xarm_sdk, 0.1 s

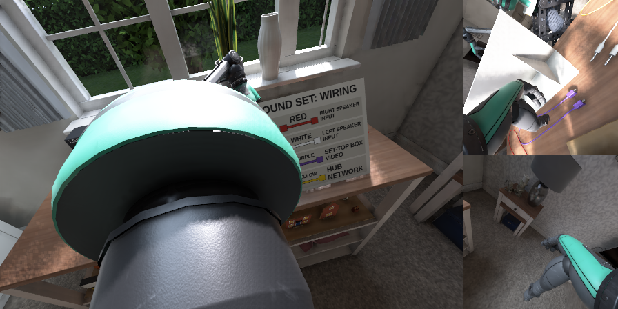R 535 -39 260, 0 0 -100, 100 0 0, 96, tips 15 -12 123, 21 106 124, 4 106 125, -13 107 122, -28 104 102. L 245 662 127, 27 0 -96, 2 100 1, 22, tips 15 -28 125, 24 -66 125, 6 -66 125, -10 -40 67, -21 -39 60. Base. Head 77 41. Camera 84 82 519, 7 73 -67, 96 -23 -14
right.set_servo_cartesian([534.7, -39.4, 259.5, 180.0, -0.2, 90.0])
right.set_gripper_position(850)
right.move_thumb(15.0, -12.0, 123.1)
right.move_index(21.1, 105.6, 124.2)
right.move_middle(4.0, 106.2, 125.3)
right.move_ring(-12.5, 106.7, 121.6)
right.move_little(-28.2, 104.4, 102.2)
left.set_servo_cartesian([245.2, 661.6, 126.5, 179.7, 15.8, 178.6])
left.set_gripper_position(198)
left.move_thumb(15.1, -28.3, 124.6)
left.move_index(23.8, -65.5, 125.0)
left.move_middle(6.1, -65.7, 125.5)
left.move_ring(-9.8, -40.1, 66.6)
left.move_little(-21.4, -38.8, 59.8)
base.move(0.0, 0.0, 0.0)
head.move(76.7, 41.0)

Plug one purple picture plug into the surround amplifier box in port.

right.set_servo_cartesian([534.6, -39.5, 257.4, 180.1, -0.1, 89.9])
left.set_servo_cartesian([244.9, 661.5, 125.2, 179.7, 15.8, 178.7])
left.move_thumb(15.2, -28.4, 124.9)
left.move_index(23.8, -65.6, 125.0)
left.move_middle(6.1, -65.5, 125.0)
left.move_ring(-9.8, -40.1, 66.7)
left.move_little(-21.1, -38.8, 60.0)
base.move(-0.1, 0.0, 0.0)
